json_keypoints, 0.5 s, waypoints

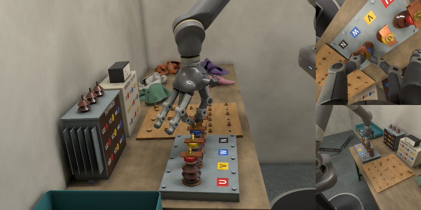R 578 293 155, 0 0 -100, 75 66 0, 11, tips 0 -20 174, 30 121 161, 0 14 176, -30 122 159. Camera 546 1253 573, 14 -93 -35, -99 -11 -10
{"arm": {"points": [577.8, 293.5, 274.7, 566.4, 283.0, 154.7, 589.4, 303.4, 154.7], "thumb": [0.0, -20.4, 174.4], "index": [30.3, 120.6, 160.7], "middle": [0.0, 13.6, 175.7], "ring": [-30.3, 122.1, 159.3]}}

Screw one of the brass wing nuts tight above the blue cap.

{"arm": {"points": [577.8, 292.6, 274.7, 556.8, 287.7, 154.7, 598.7, 296.8, 154.6], "thumb": [0.0, -24.2, 176.1], "index": [30.3, 124.6, 157.6], "middle": [0.0, 20.9, 178.0], "ring": [-30.3, 124.0, 157.5]}}
